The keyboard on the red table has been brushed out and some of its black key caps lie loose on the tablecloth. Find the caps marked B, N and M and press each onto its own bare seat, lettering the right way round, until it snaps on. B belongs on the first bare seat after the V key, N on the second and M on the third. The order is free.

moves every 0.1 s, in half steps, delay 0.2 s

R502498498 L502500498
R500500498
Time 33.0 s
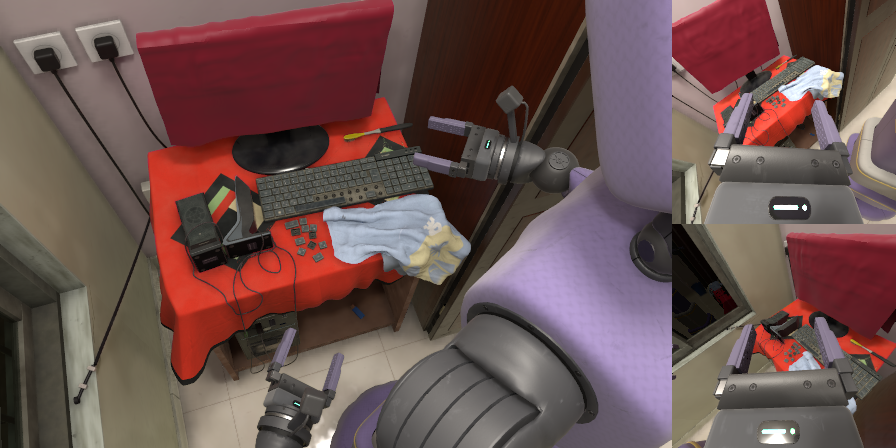C562 R533665373407512535537511592068e615651316 L495691304530513595585542468068e528659245

R491502496500496500500
R476504492498490500500e482512512
R459510487498482498500e471518518
R442512483497476496500e460520528 L500498498
R429514479495470495500e450522538
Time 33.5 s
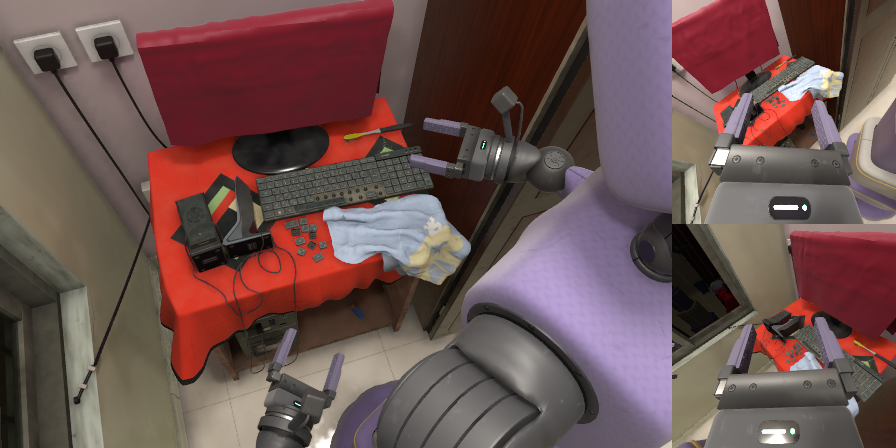C562 R530666372406512532533511594068e614652317 L495691304530513595585542468068e528659245

R420516474494464491500e440520546
R413518470497460484500e430516552
R412518468500458478500e422508560
R415516469501456471500e417500565
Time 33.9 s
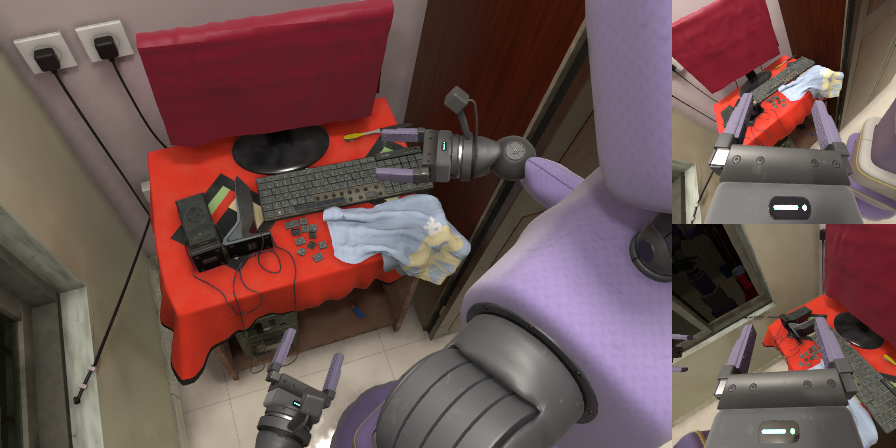C562 R515669368402517510512513598068e602657325 L495691304530513595585542468068e528659245

R424516476503458463500e411488568
R436514486508462456500e411476568
R451508499513468451500e415464565
R466502513519476448500e420454560
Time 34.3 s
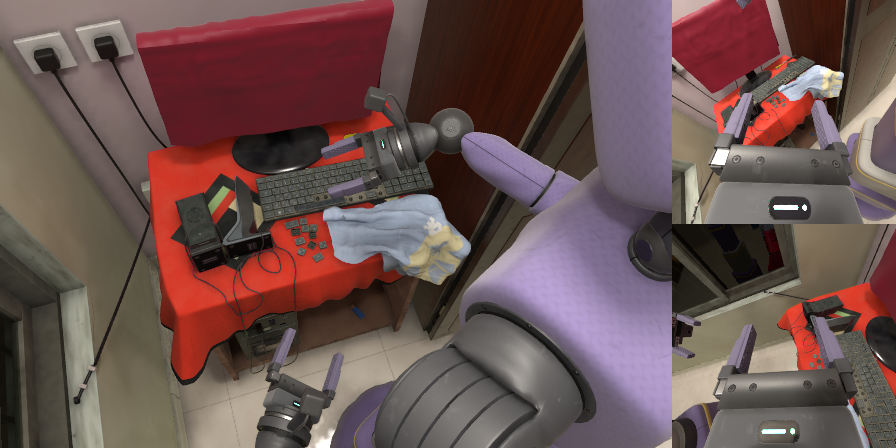C562 R496674362409537480483513598068e584657338 L495691304530513595585542468068e528659245

R481494526523484449500e426448553
R491486536525492450500
R500480541524500455500
R506476542523504461500
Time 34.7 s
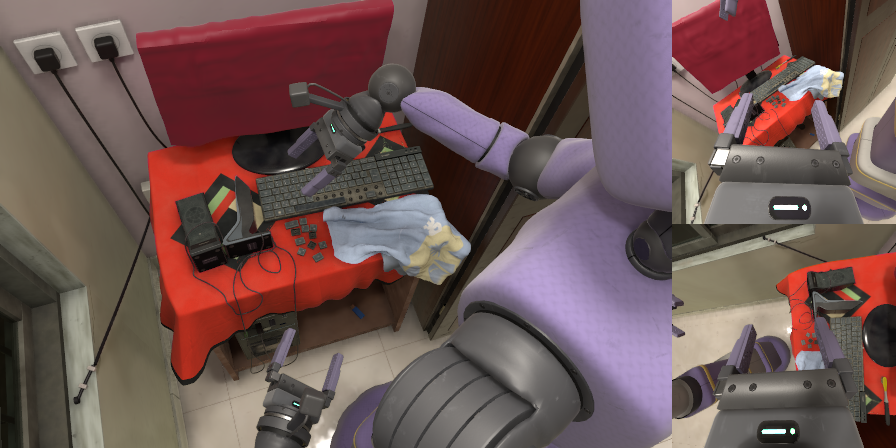C562 R487675364435571471469510595068e567648351 L494691304530513595585542468068e529658245

R509476537519504470500
R510480529514506479500
R507486517510504488500
R505492505
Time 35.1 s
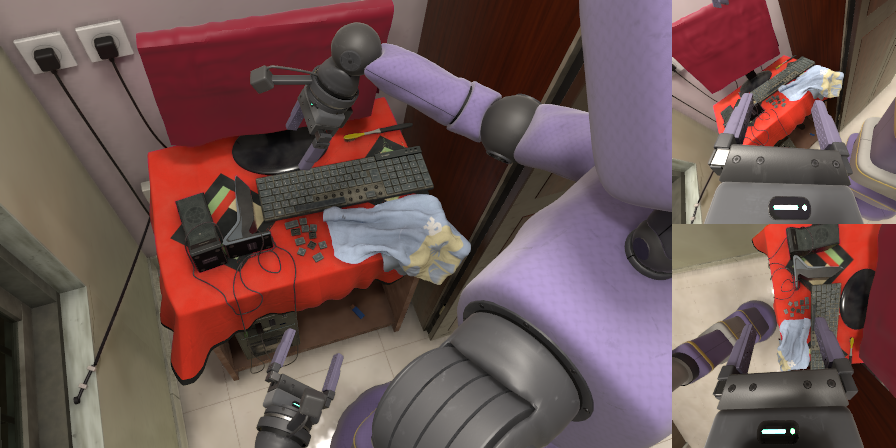C562 R487670374459590486472503596068e557638357 L494691303530513595585542468068e529658245

hold
hold
hold
hold
R504498499
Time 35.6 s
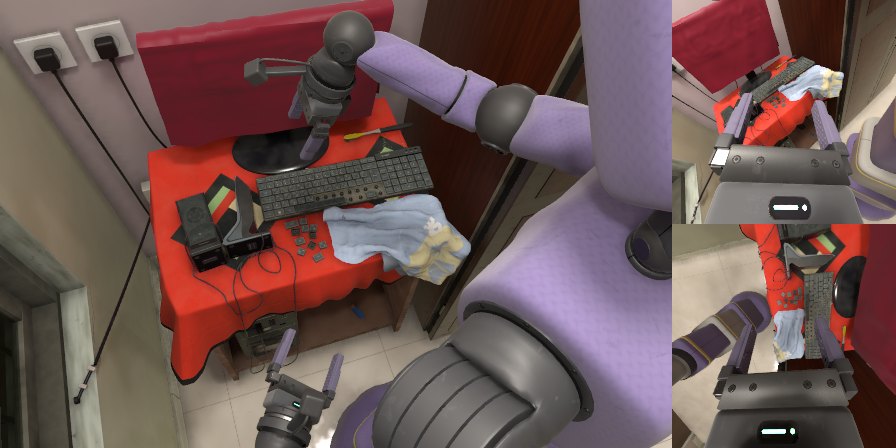C562 R488669376464593490474500597068e555636358 L495691303530513595585542468068e529658245

R506498497
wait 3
L502500500
R502504500e494504499 L502506500e496506501
R504512499e493516495 L502512500e495514497
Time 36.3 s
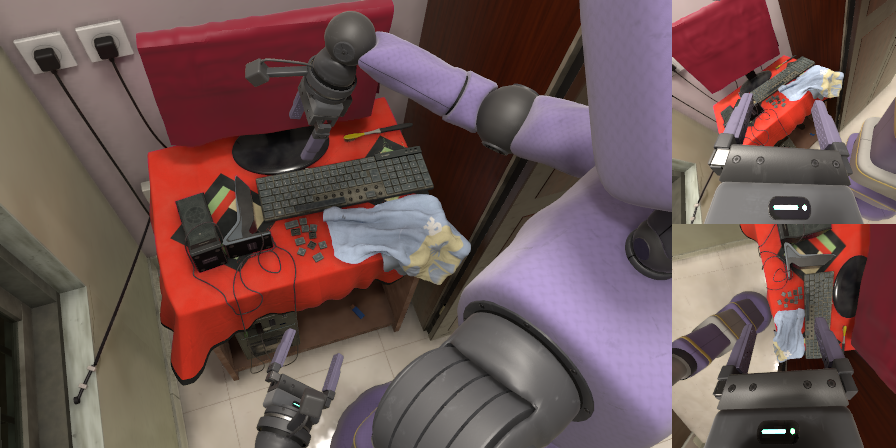C562 R488669376464593490474500597068e556636358 L495691303530513595585542468068e529658245

R504520497e493526493 L502520498e497522496
R502528498e491532496 L502528498e498530498
R502534498e491538496 L502536500e496538499
R504542497e493544495 L502542500e494540499
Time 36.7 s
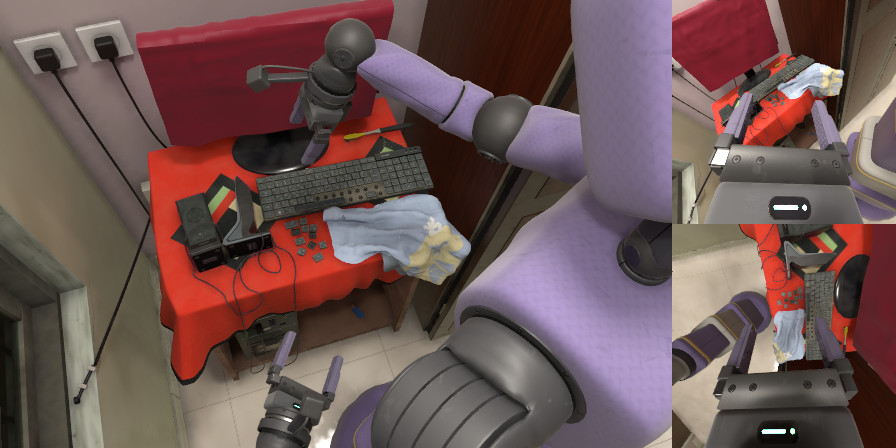C562 R488672376464593490474500597068e555639357 L494694303530513595585542468068e528661244

R504548499e493546493 L504548499e492540500
R504548499e493544493 L504548499e492540501
R504542497e493542497 L502542500e494540501
R502538498e494540499 L502538500e496540499
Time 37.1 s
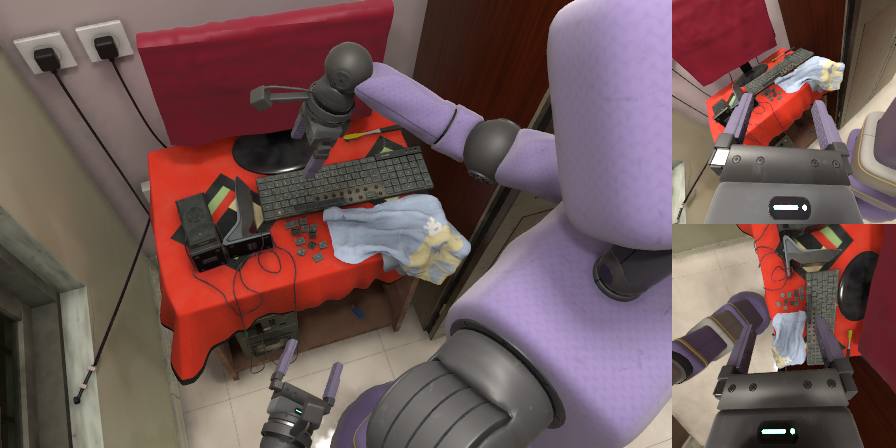C562 R488683376464593490474500597068e554649356 L495705303530513595585542468068e527669244

R502538500e494540499 L502538498e498540498
R504538499e494542499 L502540498e496540501
R504536499e494540499 L502538500e498540500
R504538497e494540499 L502538500e498540500
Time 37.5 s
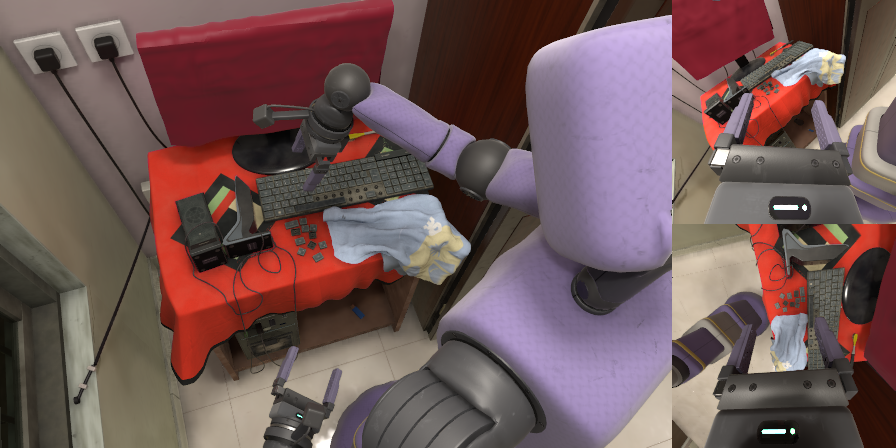C562 R488692376464593490474500597068e554659355 L495714303530513595585542468068e527678243

R502538498e494540499 L502538500e498540500
R502540498e493542497 L502540500e496540501
R502538500e494540499 L502538500e496540501
R504538499e494540499 L502536500e498540500
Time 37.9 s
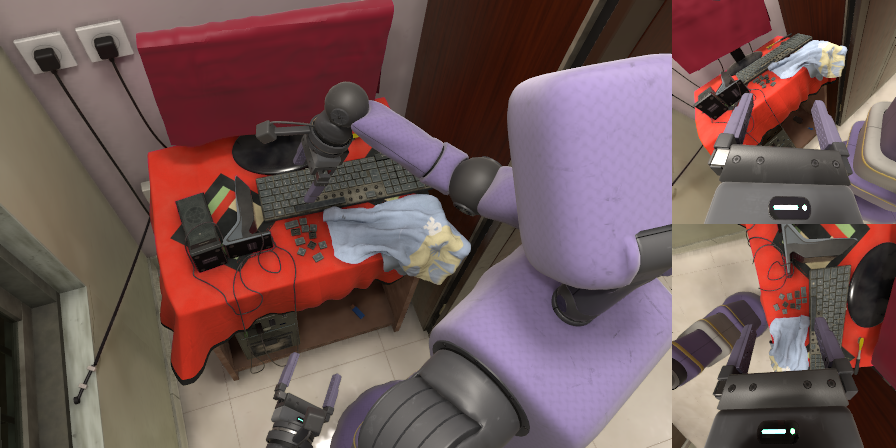C562 R488701376464593490474500597068e553669355 L495723303530513595585542468068e527687243

R504536499e494540499 L504536499e498540498
R504540499e494540499 L502540498e496540501
R504540499e494540499 L502540498e494540501
R502538498e494540499 L502538500e496538501
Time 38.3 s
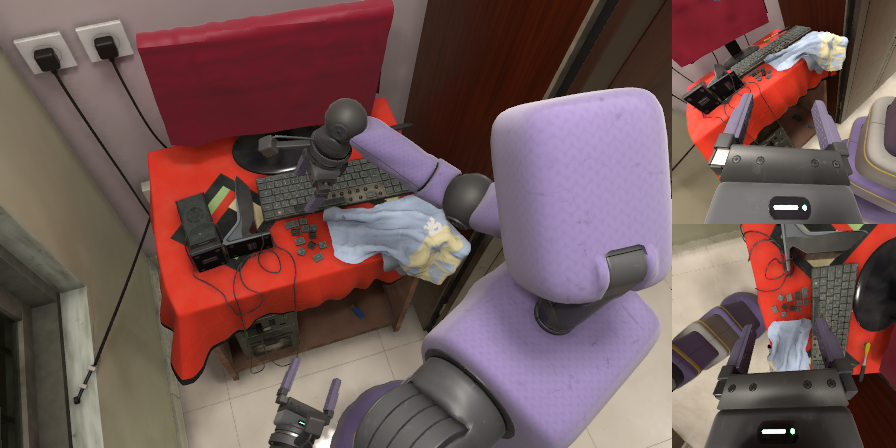C562 R488709376464593490474500597068e553679354 L495731303530513595585542468068e526695243

R502536498e494540499 L502536500e498538500
R502534498e494540501 L502536500e498538500
R504538499e494540501 L502538500e496540501
R504540499500500498500e494542499 L502540500e496540501
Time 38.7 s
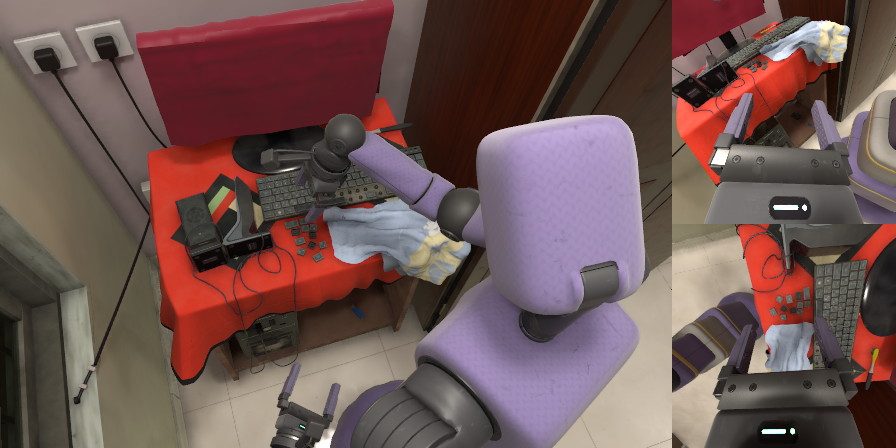C562 R488718376464593490474500597068e552688353 L495740303530513595585542468068e526704243

R504540499e494542499 L502540500e496540501
R502538500e494544499 L502538500e498540500
R502540498e496546499 L502540500e498540500
R502540498e495546497 L502540500e496540501
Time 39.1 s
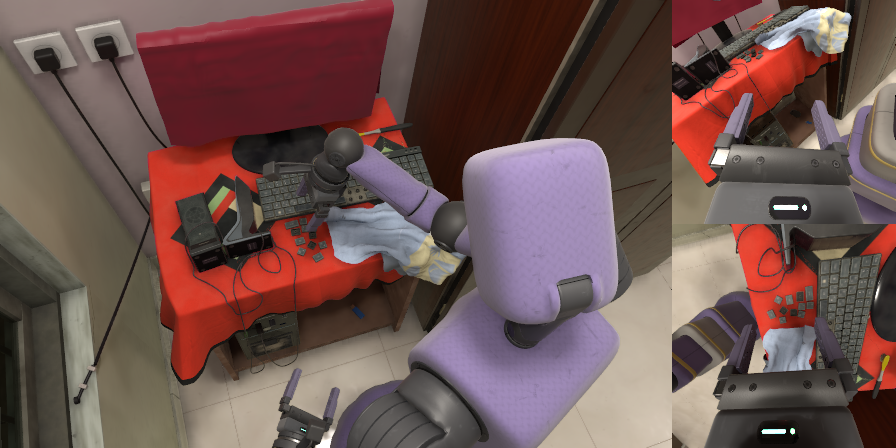C562 R488727376465593490474501597068e551698353 L495749303530513595585542468068e526712243

R502538500e493544497 L502538500e496540501
R502538500e493544497 L502538500e498540498
R504540499e495546497 L502540500e496540499
R504538499e495546497 L502540498e496540501
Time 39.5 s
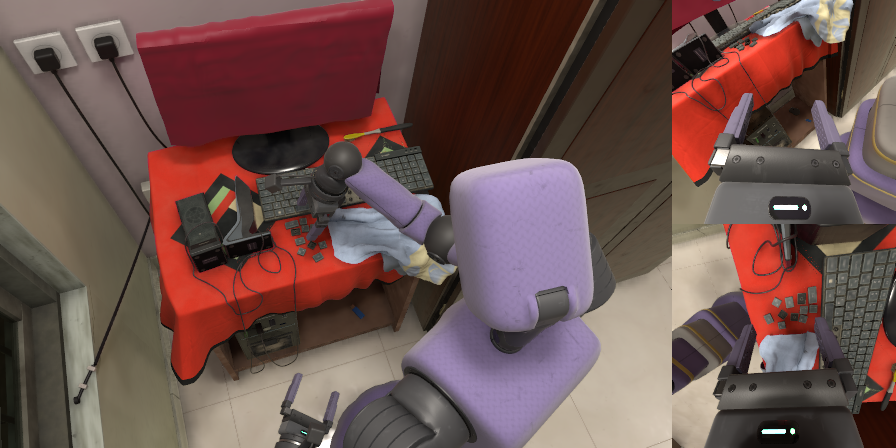C562 R488736376465593490474501597068e550708353 L495758304530513595585542468068e525721242

R502532500e491544498 L502534498e498538498
R502524500e489540498 L502526500e499534496
R502516498e491528496 L502518500e499524496
R502508498e493514495 L502510500e496512499
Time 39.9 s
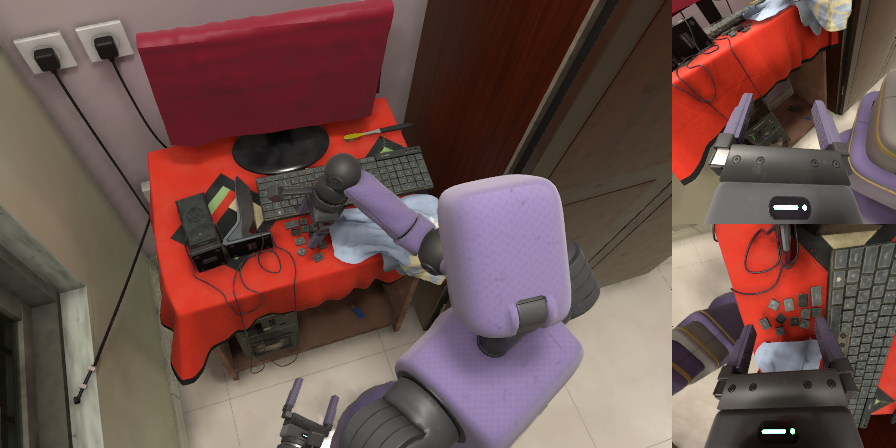C562 R488744376465593490474501597068e549719352 L495766303530513595585542468068e525730242

R502502500500500502500e495502495 L502502500
Re498498498
hold
hold
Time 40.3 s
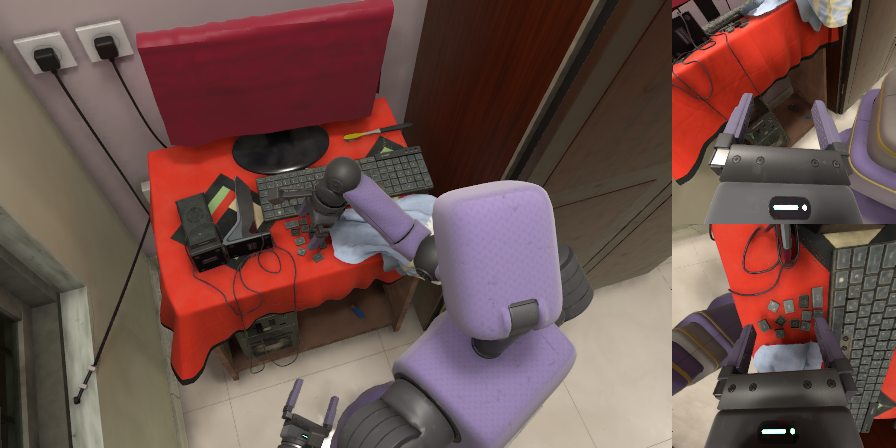C562 R488746376464593490474500597068e548723351 L495768303530513595585542468068e525733241

hold
R502502498502498500460
R502502498502494500460
R501502496500488500460
R501504496500480498463
R501506494500474498500
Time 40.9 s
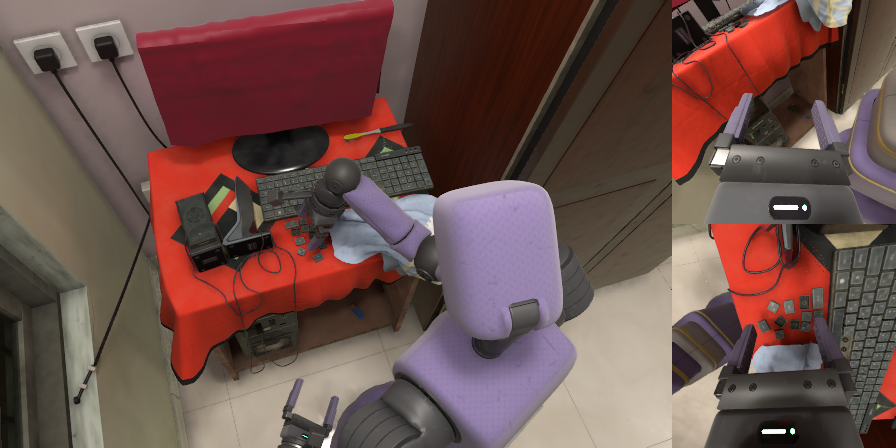C562 R488746376464593490472499596060e548723351 L495768303530513595585542468068e525733241

R499508494502470500500
R499508492502466500500
R500508492502464498500
R501508494502466498500
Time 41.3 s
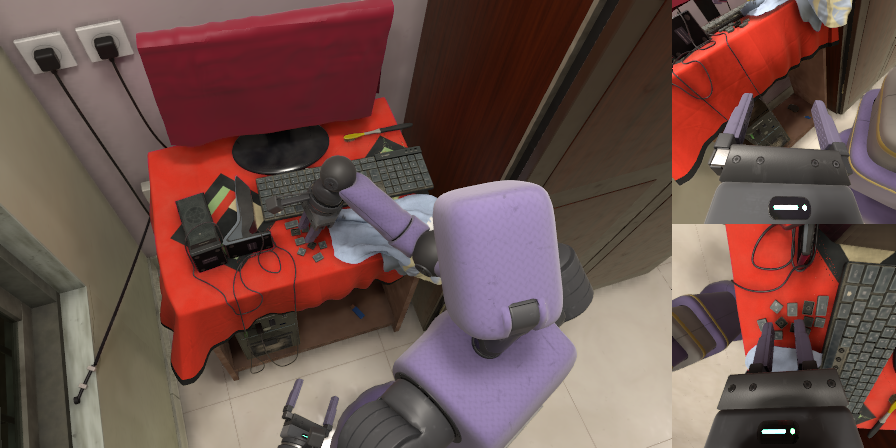C562 R487748375468593484455499589023e547721352 L495768303530513595585542468068e525733241

R499508494500466500500
R499506494500466500500
R499506492502466500500
R501508494502464500500
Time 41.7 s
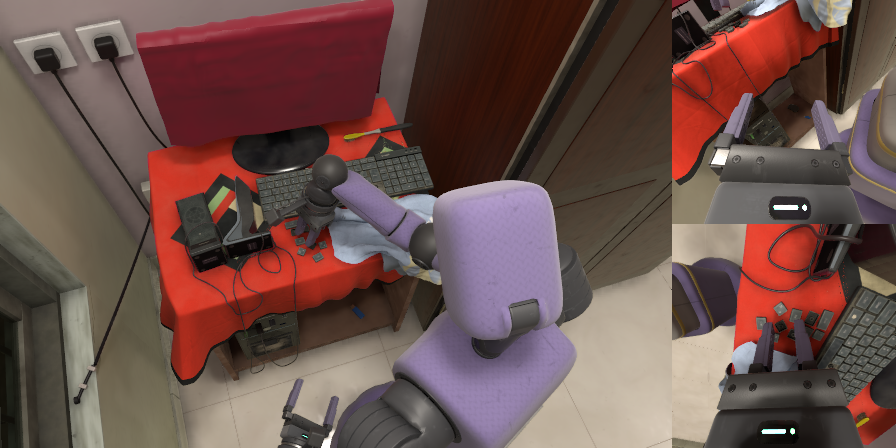C562 R487750373474594477433500574023e545718355 L495768303530513595585542468068e525733241

R501508494502466498500
R501506494502468498500
R501506494500472500500
R501504496500478500500
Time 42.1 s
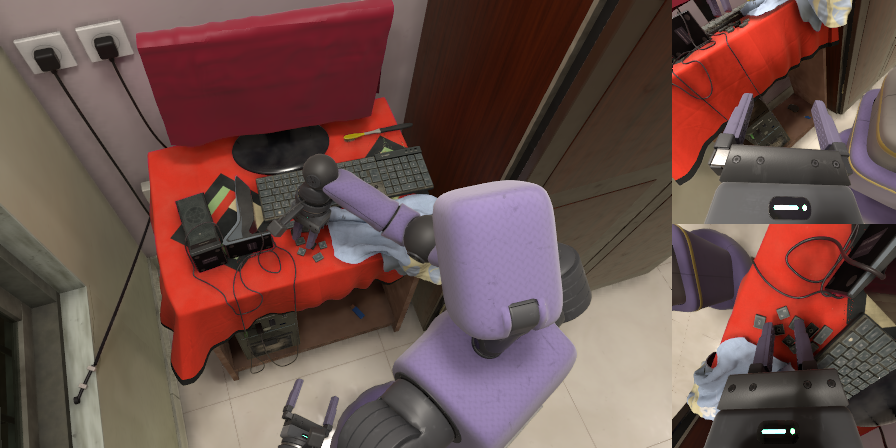C562 R486752372482594472416500554023e542714356 L495768303530513595585542468068e525733241

R502502498502484500500
R502500498502490500500
R504500497500496500500
R504500497500498500500
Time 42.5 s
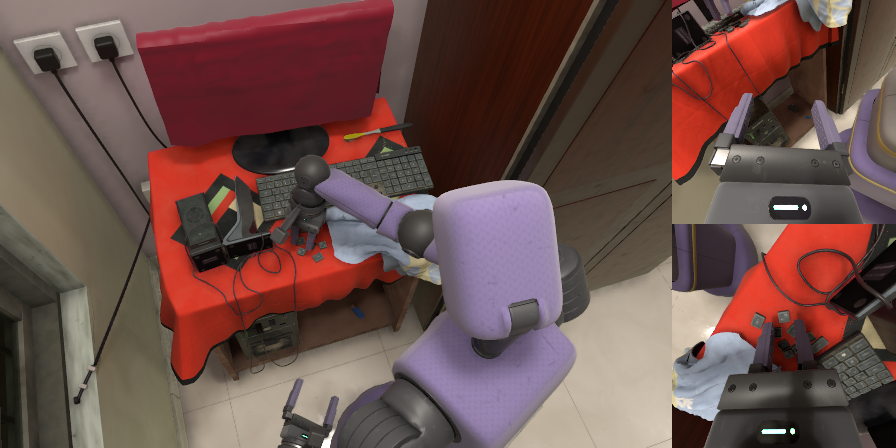C562 R485753371488595470407500538023e540711356 L495768303530513595585542468068e525733241

hold
hold
hold
R503504495
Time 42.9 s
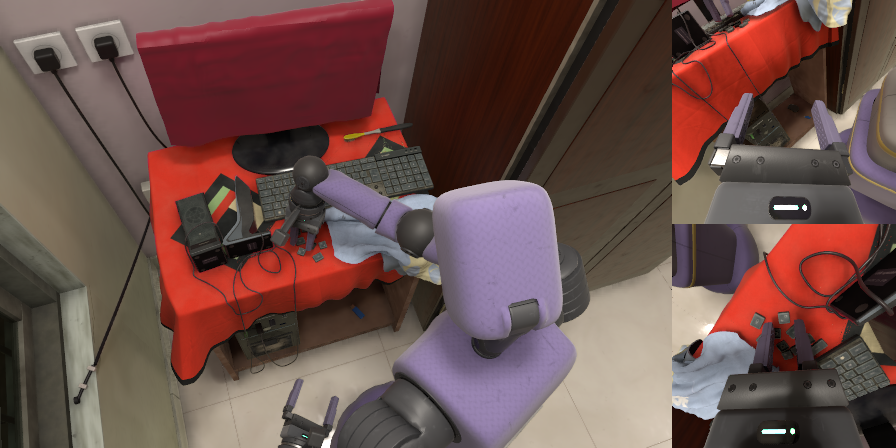C562 R485753371489595470406500535023e539710356 L495768303530513595585542468068e525733241

R502512491
R502516489500498500500
R502518491
R503516493
R503510495
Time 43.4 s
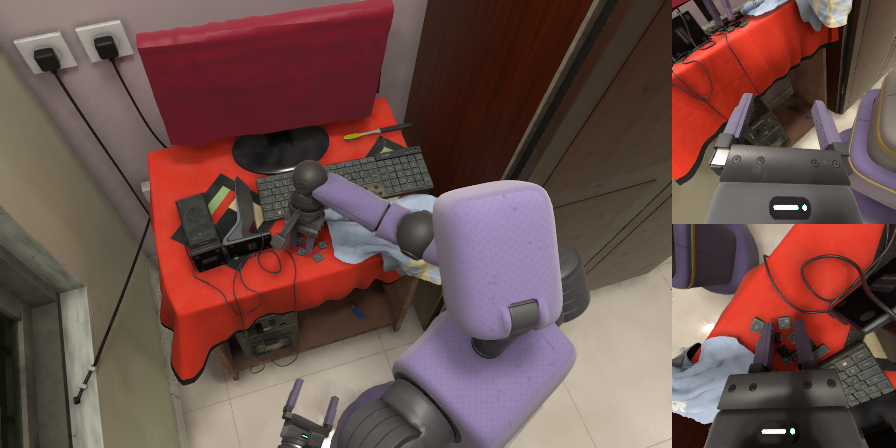C562 R485756370489595470406500535023e539711356 L495768303530513595585542468068e525733241

R502504498
R504500499
hold
R504498499500500500489
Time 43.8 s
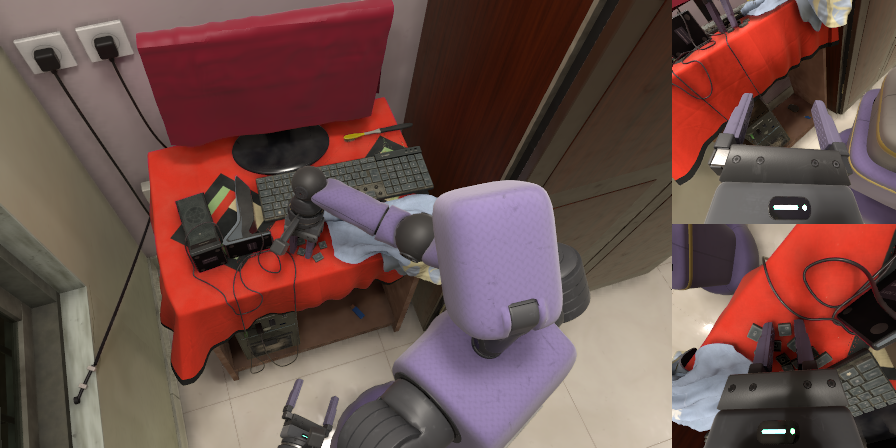C562 R485759369489595470406500535023e539711355 L495768303530513595585542468068e525733241

hold
hold
hold
hold
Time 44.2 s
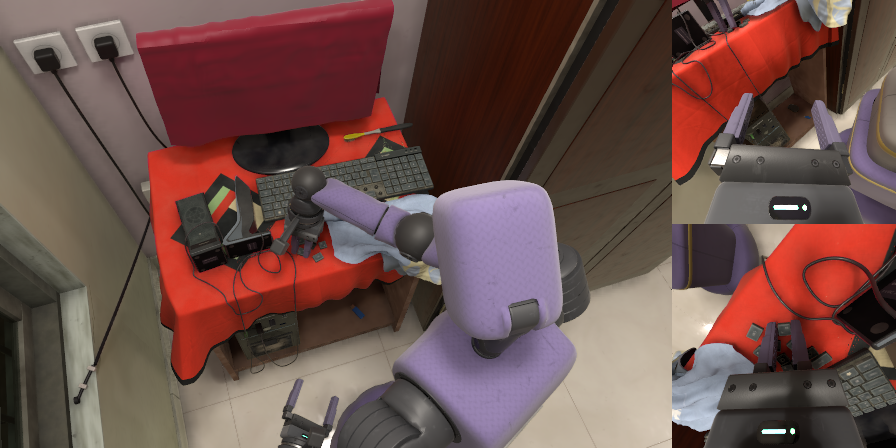C562 R485759369489595470406500535015e539711355 L495768303530513595585542468068e525733241

R504498497500500500495
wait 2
R504490499
R506482501500504502500
R508476509500512502500
R509472517500518500500
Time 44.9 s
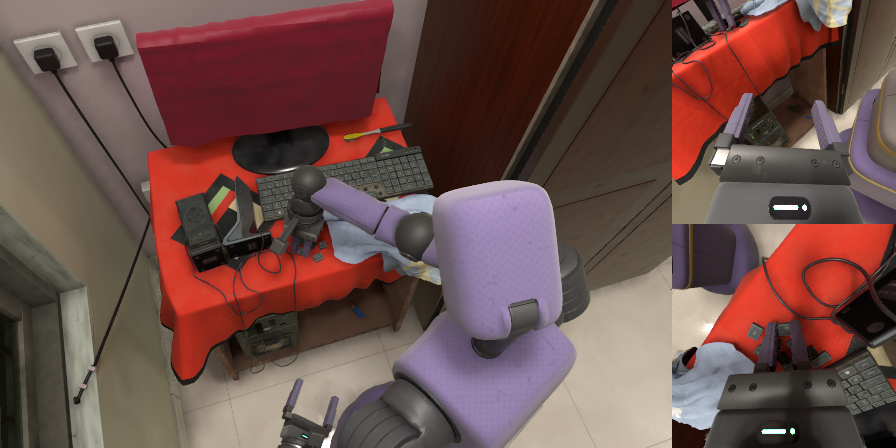C562 R485758369489595470406500535015e538711355 L495768303530513595585542468068e525733241

R508470523500524500500
R511470528500530500500
R512476532500534500500
R513484534500534500500
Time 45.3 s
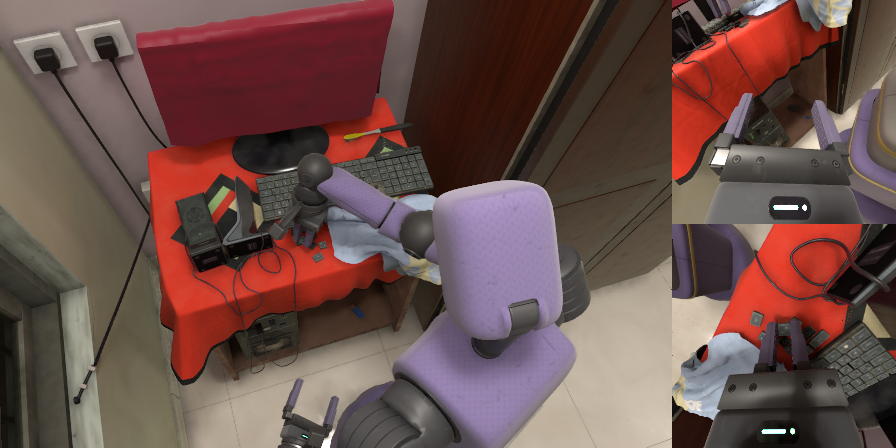C562 R486752374484595472413500549015e541712357 L495768303530513595585542468068e525733241

R513490536500534500500
R515494538500534500500
R515496538500534500500
R514500540500534500500
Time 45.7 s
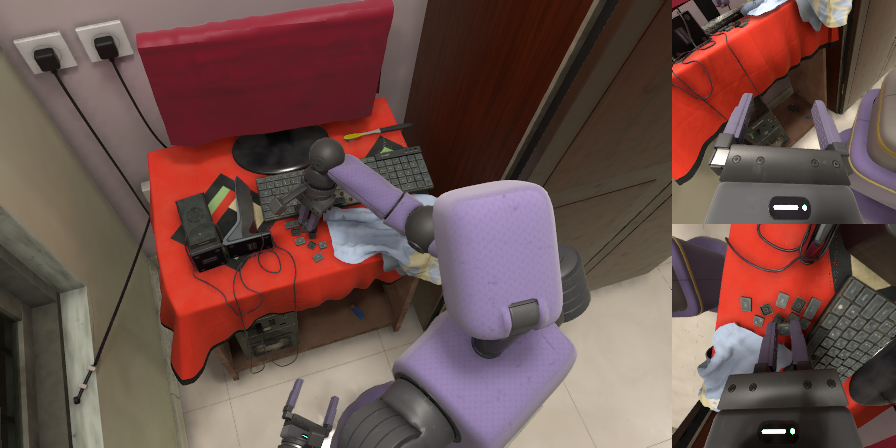C562 R488749382478595477429500570015e543712359 L495768303530513595585542468068e525733241

R514502540500534502500
R513502538502534502500
R515502538502534500500
R515502538500532500500
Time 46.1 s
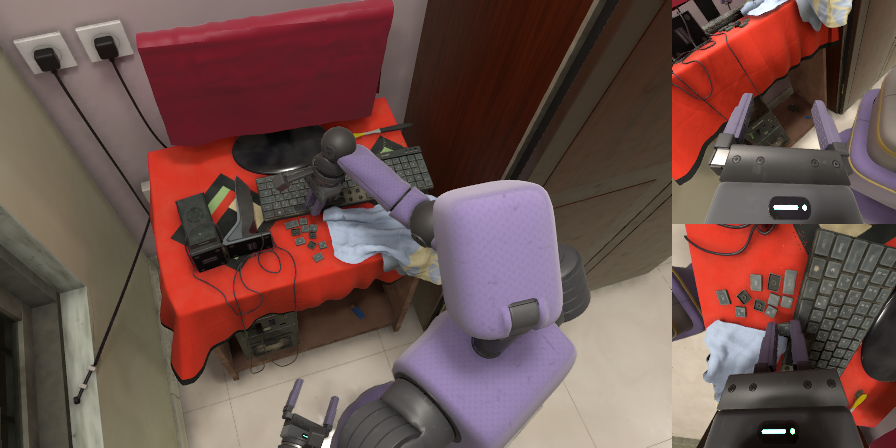C562 R491749391472595483449500586015e545711361 L495768303530513595585542468068e525733241

R512502532500528500500
R511500524502522500500
R509500515502516500500
R505500507500510500500
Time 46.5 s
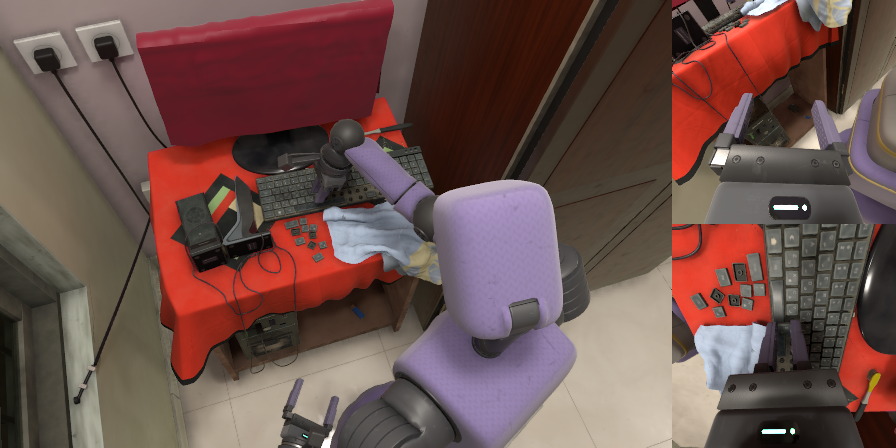C562 R493750399469595490470500595015e547710363 L495768304530513595585542468068e525733241

hold
R502498500
hold
hold
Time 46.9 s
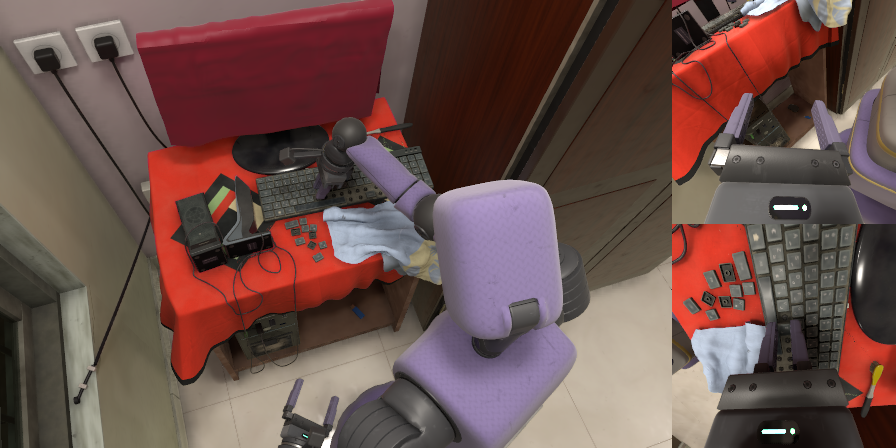C562 R494750401469595492476500597015e547710364 L495768303530513595585542468068e525733241

hold
hold
R504498497
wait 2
R499504496
R497510494
R497512494
R497512496
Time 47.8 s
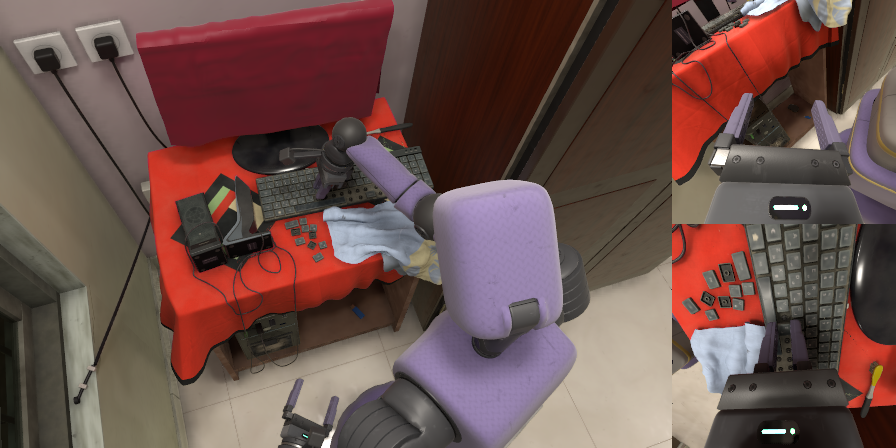C562 R493751401469595492476500597015e547709364 L495768303530513595585542468068e525733241

R500512498
R502508498
hold
R504500497500500500510
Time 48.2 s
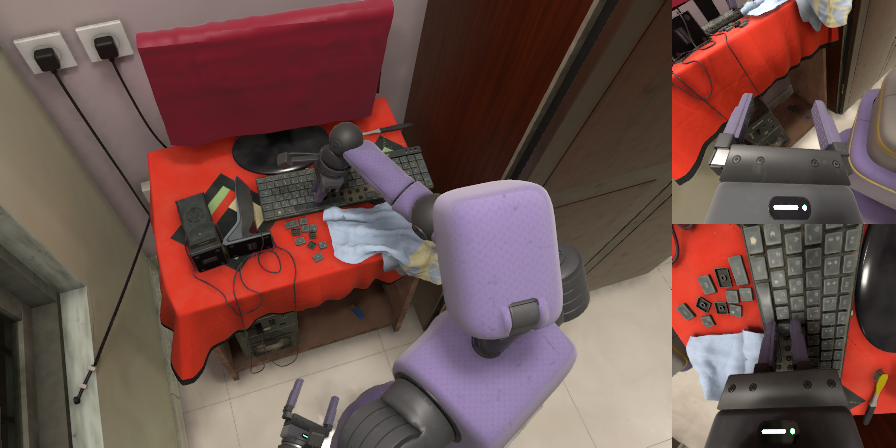C562 R492754401469595492476500597015e546709363 L495768303530513595585542468068e525733241

R504500497500500500508
hold
hold
hold
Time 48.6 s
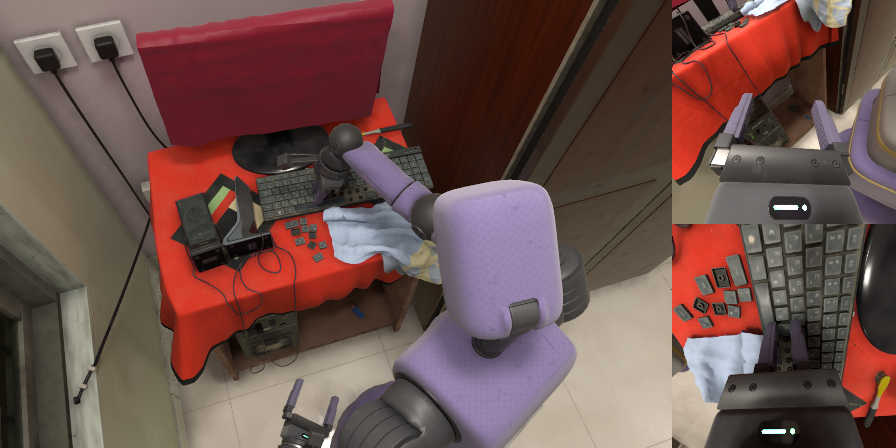C562 R492755401469595492476500597017e545709363 L495768303530513595585542468068e525733241

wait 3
R504492497502500502500
R502486500503498504500
R501488504506498509500
R499490506511500514500
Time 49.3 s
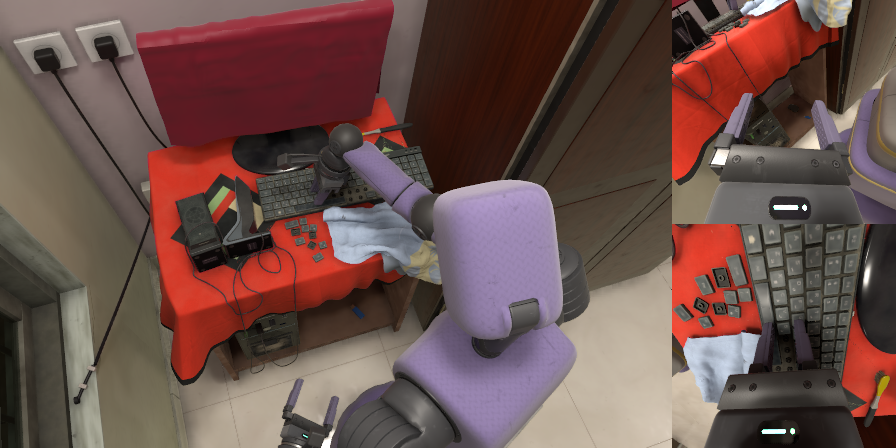C562 R492754401469595493476500597023e546709363 L495768303530513595585542468068e525733241

R500492508514500518500
R500494512516498519500e526524497
R500496510516498517500
R499498506511498514500
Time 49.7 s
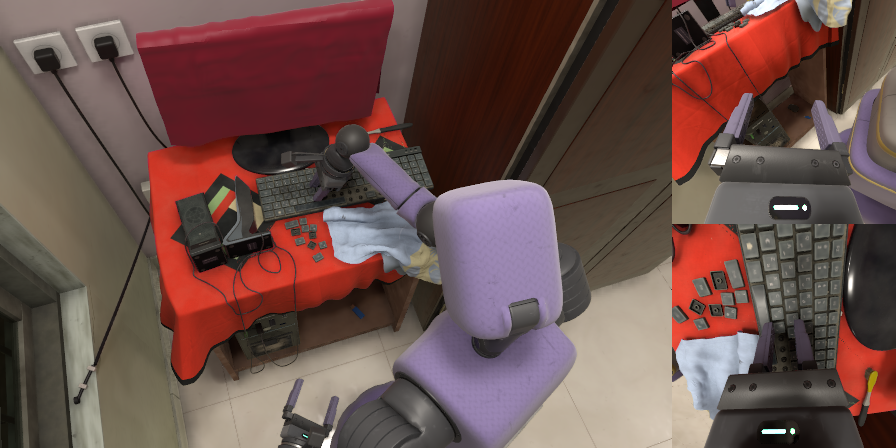C562 R491752402460592499476490597023e549714362 L495768303530513595585542468068e525733241

R498506502506500509500
R500512500
R502516500500500502500
R504516497
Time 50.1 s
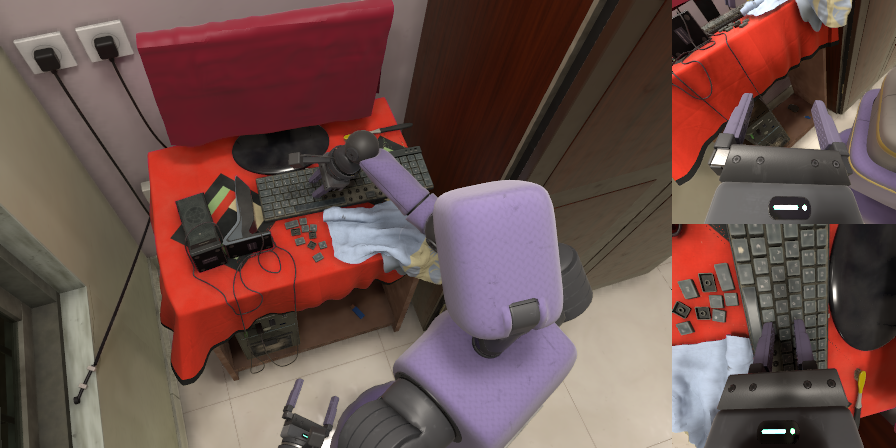C562 R491753405451587506476480595023e553718361 L495768303530513595585542468068e525733241

R504518497
R502522498
hold
hold
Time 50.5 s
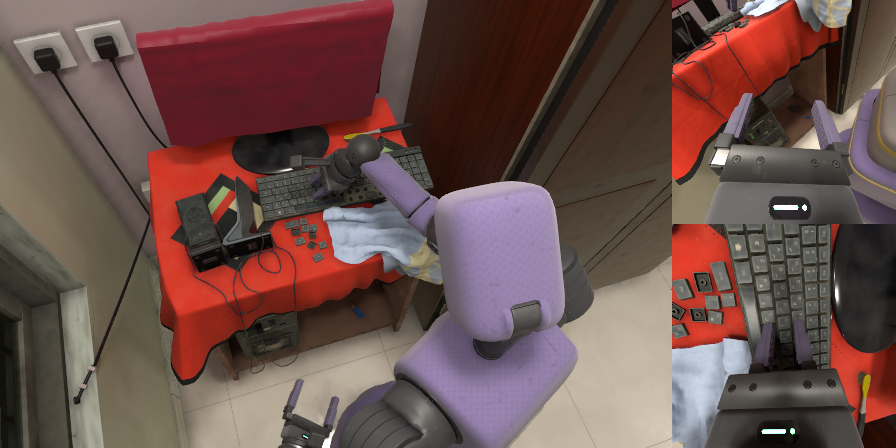C562 R491754405449586507477479595022e553718361 L495768303530513595585542468068e525733241

R502514498
R503504495
R505486483497498494500
R509472462495496493500
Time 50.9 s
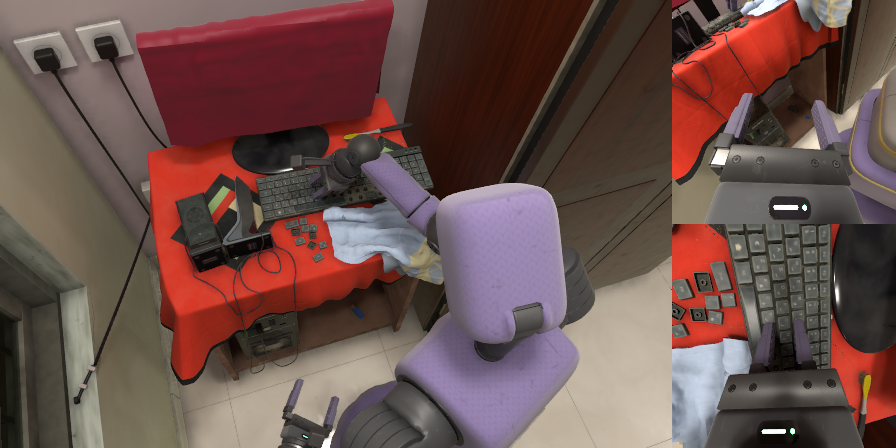C562 R491754405449586506477480595022e553718361 L495768303530513595585542468068e525733241

R516472432492494489500
R520482413487492486500
R519496409485492487500
R519506415486492488500
